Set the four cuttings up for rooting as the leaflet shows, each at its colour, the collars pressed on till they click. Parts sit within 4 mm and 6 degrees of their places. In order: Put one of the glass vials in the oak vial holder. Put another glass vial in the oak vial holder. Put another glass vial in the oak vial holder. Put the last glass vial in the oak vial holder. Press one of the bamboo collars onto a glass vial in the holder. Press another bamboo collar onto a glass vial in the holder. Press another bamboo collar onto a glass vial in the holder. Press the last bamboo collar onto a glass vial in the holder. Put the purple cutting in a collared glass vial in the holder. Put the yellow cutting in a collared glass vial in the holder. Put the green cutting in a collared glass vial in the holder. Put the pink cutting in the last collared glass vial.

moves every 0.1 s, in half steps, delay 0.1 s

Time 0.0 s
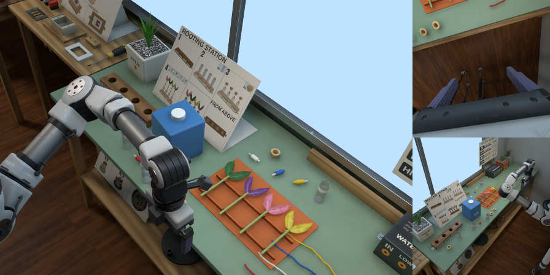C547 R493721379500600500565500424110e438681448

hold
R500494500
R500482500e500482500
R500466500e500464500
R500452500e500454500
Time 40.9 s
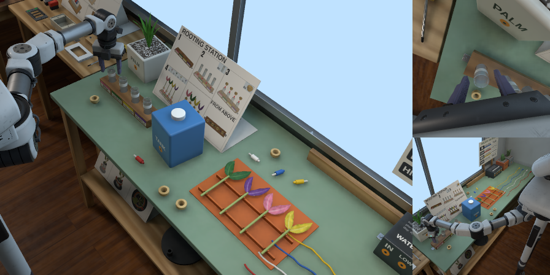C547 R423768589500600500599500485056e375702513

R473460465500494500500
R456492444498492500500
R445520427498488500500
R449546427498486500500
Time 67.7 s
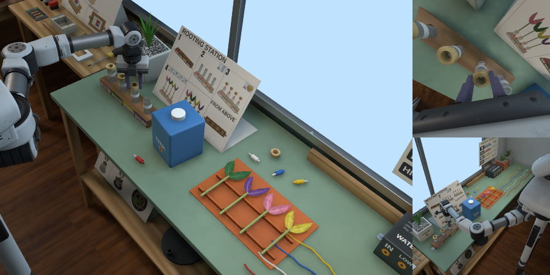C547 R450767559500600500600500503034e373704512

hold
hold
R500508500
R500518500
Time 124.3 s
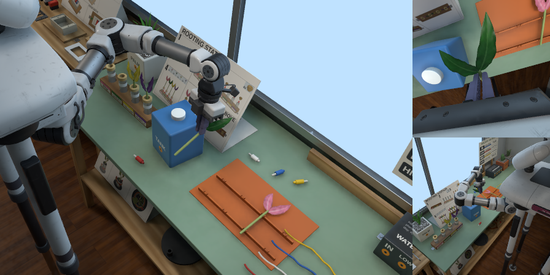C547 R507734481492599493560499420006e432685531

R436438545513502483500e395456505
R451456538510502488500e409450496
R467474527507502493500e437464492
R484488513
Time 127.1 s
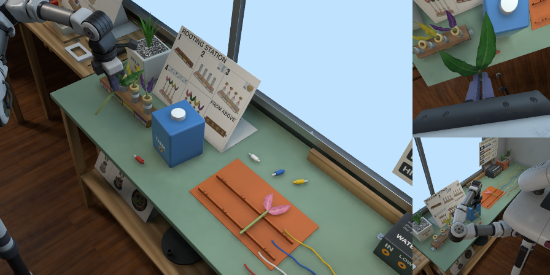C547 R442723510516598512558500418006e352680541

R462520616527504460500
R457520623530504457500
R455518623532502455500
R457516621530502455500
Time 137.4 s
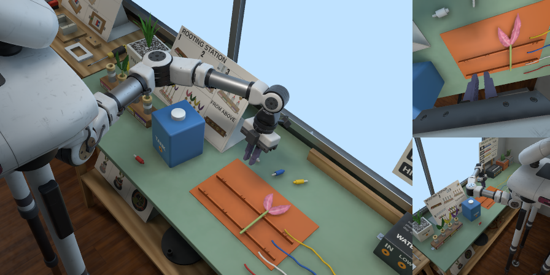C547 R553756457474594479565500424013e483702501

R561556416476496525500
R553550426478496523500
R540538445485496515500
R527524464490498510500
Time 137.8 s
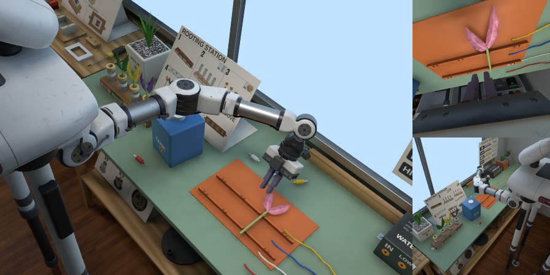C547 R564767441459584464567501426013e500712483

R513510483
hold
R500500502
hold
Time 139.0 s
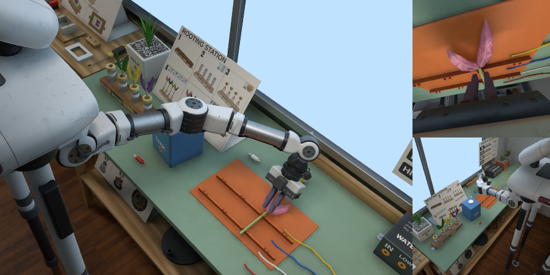C547 R566783438458582461568500426013e503719476

R492518491
R495510495
hold
hold
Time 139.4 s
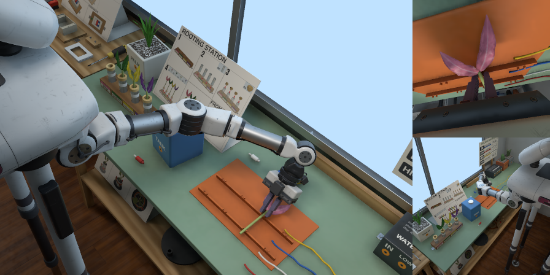C547 R564786436458582461568500426013e502721477

R500502500500500500487
hold
hold
R498502500
hold
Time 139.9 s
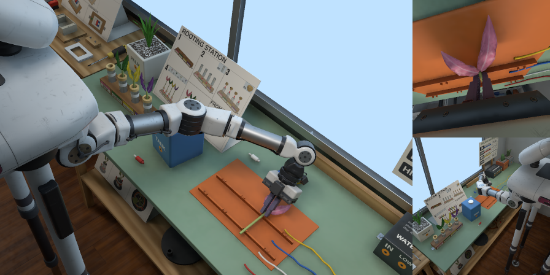C547 R564786436458582461568500426006e502721477

hold
R500482498
R496462501
R486446511503502495500
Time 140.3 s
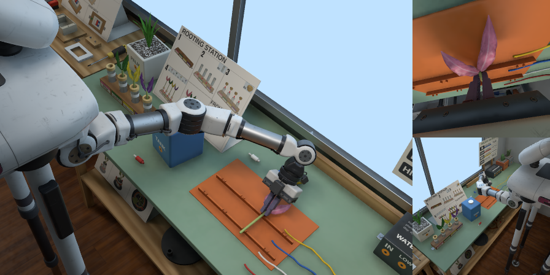C547 R564782436458582462568500426006e501720479

R470440524508502490500
R453428540513502485500
R437420551518502480500
R428414557520502478500
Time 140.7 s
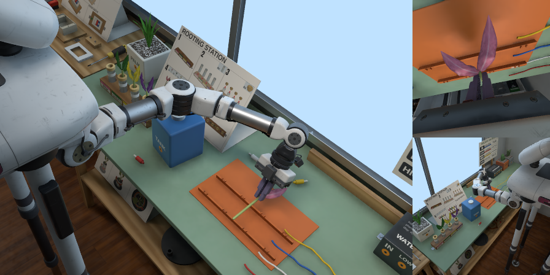C547 R554767444468590471567500425006e489711495

R426414558520502478500
R424414558522504477500
R423414554522504477500
R427416545518504480500
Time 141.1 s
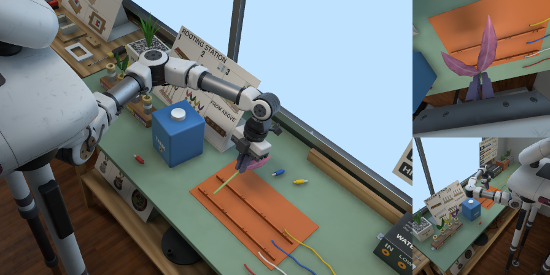C547 R540750455483597485565500424006e474700507

R434424536515504483500
R450442524512502487500
R466460515509502492500
R485480507
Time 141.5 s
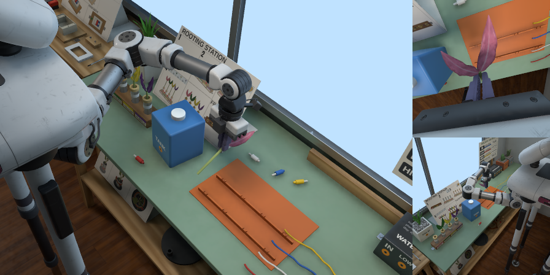C547 R527735462496600496563500423006e455688515

hold
R500500500500500500500
hold
hold
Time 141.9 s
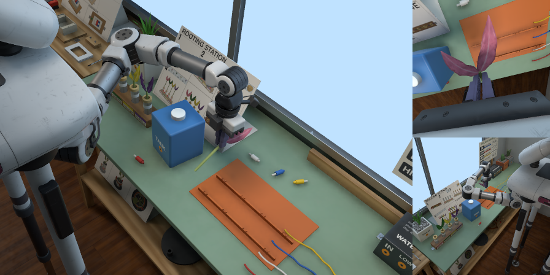C547 R526734462496600497563500423006e455688515

B498503500
B496507500
B493512500
B490517500
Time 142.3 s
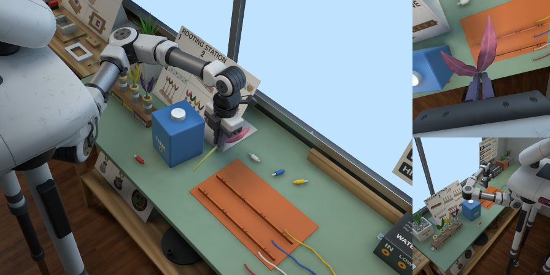C547 R524734463496600497563500423006e453688515

B487522500
B485526501
B483530501
B481534500
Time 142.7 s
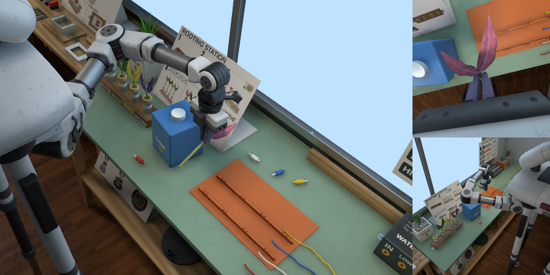C547 R511734467496600497563500423006e439688520

B479537500
B477539501
B476540501
B476541500
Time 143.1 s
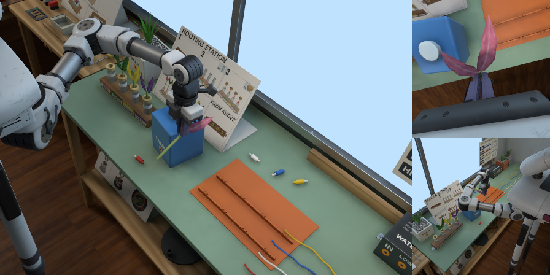C547 R492734473496600497563500423006e421688526

B476542500
B476543501
B476542501
B476541500
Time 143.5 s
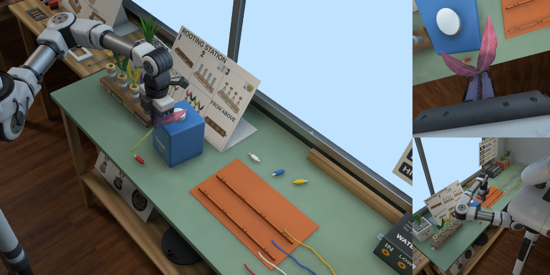C547 R474734480496600497564500423006e405688531

B477540500
B478537501
B480534501
R502500500 B482531500
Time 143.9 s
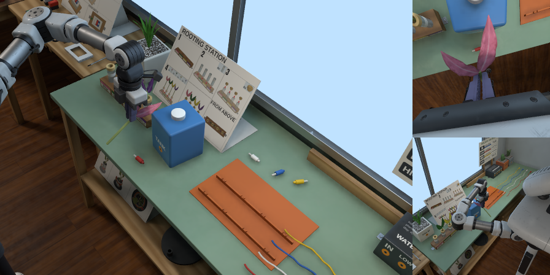C547 R453734487496600497564500423006e382688539

B485527500
B487523500
B489519500
B492514500
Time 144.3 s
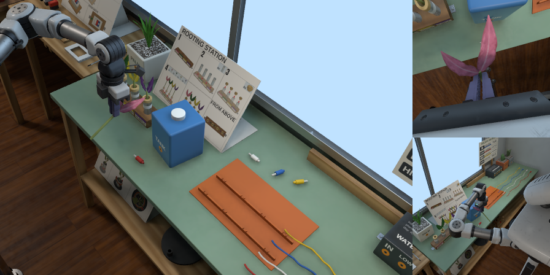C547 R442734490496600497564500423006e371688542

B495509500
hold
hold
hold
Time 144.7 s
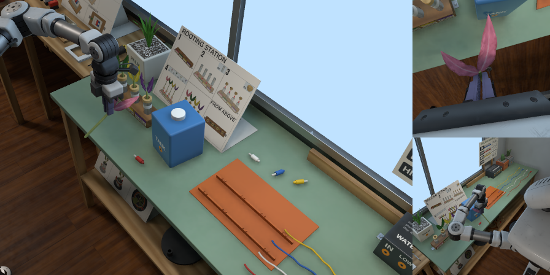C547 R440734491496600497564500423006e368688543

hold
hold
R494500520505500495500
R486500544510502488500
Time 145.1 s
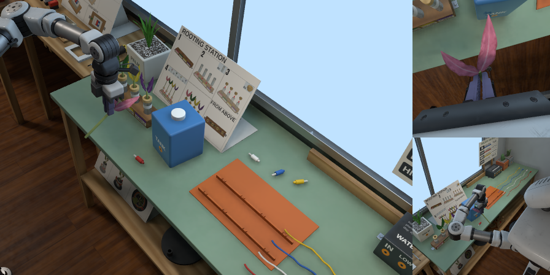C547 R440734491496600497564500423006e368688543

R476498574515504481500
R467498598520504476500
R462498614523504471500
R460496618524504469500
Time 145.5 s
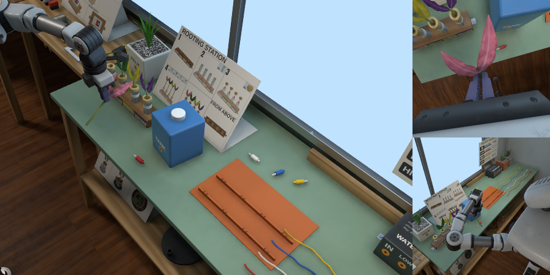C547 R433734512515598512561500421006e345689547

R459494620526506466500
R459494622526506466500
R459494622524504467500e364554470
R459492620524504467500
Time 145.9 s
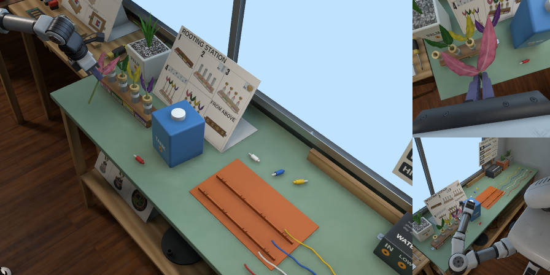C547 R424733539540587528558500419006e314697543

R459490620524504465500
R458490618524504465500
R461492612522504467500e417580441
R465494599519504472500
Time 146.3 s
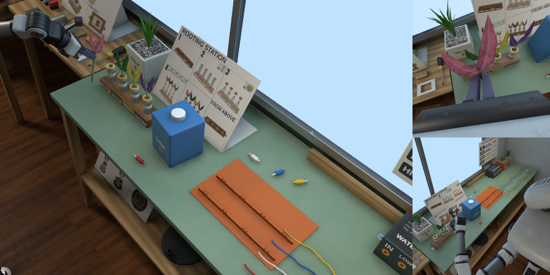C547 R414730564561568540555500417006e292713531

R474496575514502479500
R481496549509502486500
R491498524505500493500
R497500507502500498500
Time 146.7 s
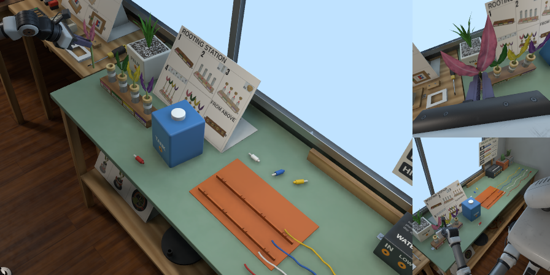C547 R410730576569558544554500416006e287719526

hold
hold
hold
R517502515
R535502534
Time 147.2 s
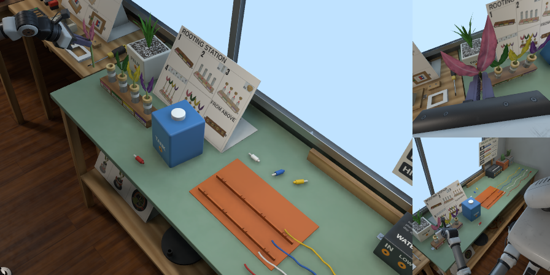C547 R411730577569557544554500416006e287720526

R549506549
R554508555500498498500e556504536
R540520539
R523530522
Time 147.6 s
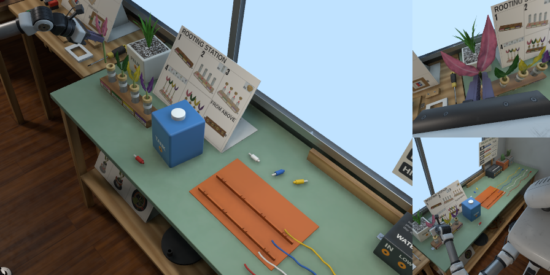C547 R421732587569558544554499416006e298720533

R508532509
R502530502
R500536500
R498546500
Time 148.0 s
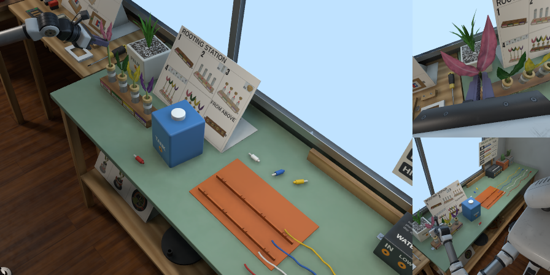C547 R423740588569557544554500416006e299724532

R498560500
R500568500
R500564500e498522490
R500550500e495500497
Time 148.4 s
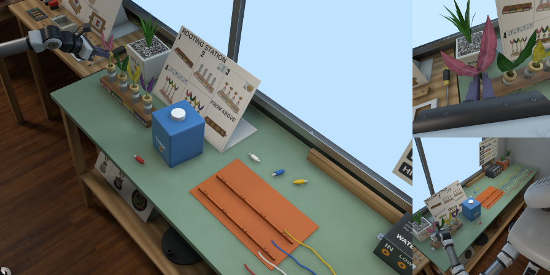C547 R423753588569557544554500416006e298730530

R500526500e496492501
hold
hold
hold
R500500500
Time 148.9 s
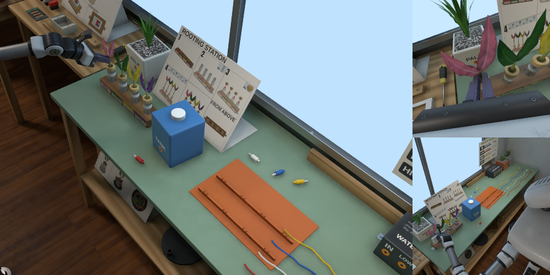C547 R423757588569557544554500416006e298729530

R500502500
R500512502
R502520502
R502520502e502504500
R500516500500500500510e498492502
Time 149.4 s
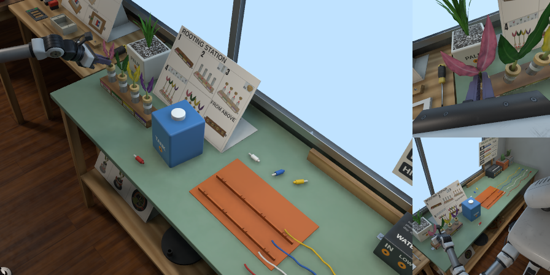C547 R423759588569557544554499416006e298731530

R500508500500500500507
R500502500
hold
hold
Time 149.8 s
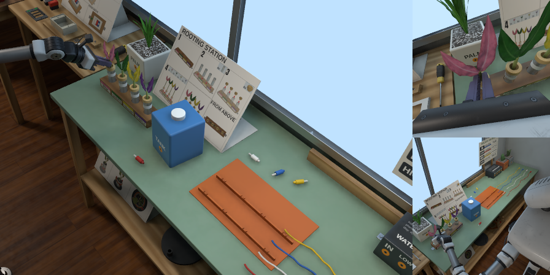C547 R423761588569557544554499416013e298730530

hold
R498500498
R486500493
R472498483
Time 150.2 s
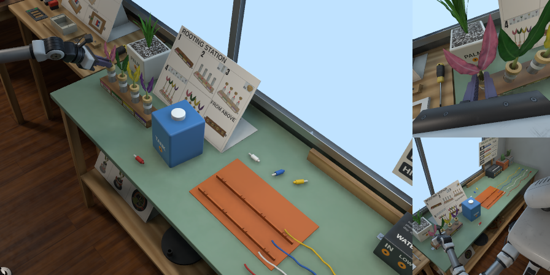C547 R422761588569557544554499416013e297730529

R453488471
R442478463
R439466461
R444460464500500500536
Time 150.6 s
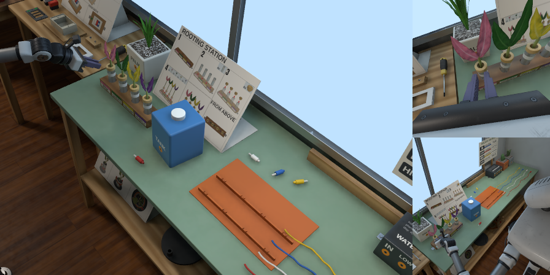C547 R410756580569557545554500416013e285727522

R458466472e460478471
R472476481e476486480
R486488493e490492492
Re498496498
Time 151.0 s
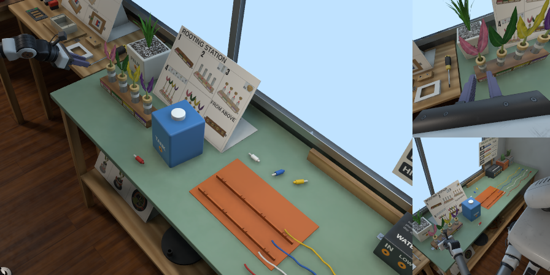C547 R403751576569557545554500416039e279723517

R500500500
hold
hold
hold
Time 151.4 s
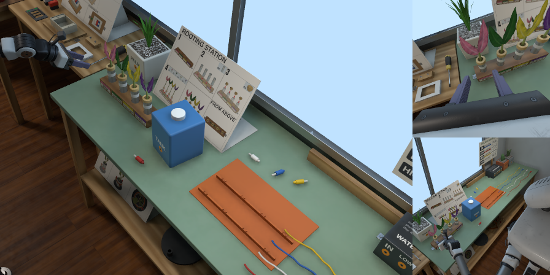C547 R403751576569557545554500416049e279723517

hold
hold
hold
hold
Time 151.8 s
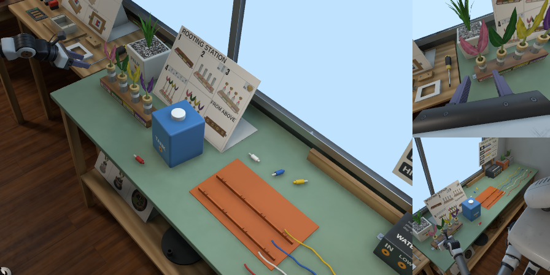C547 R403751576569557544554500416049e279723517

hold
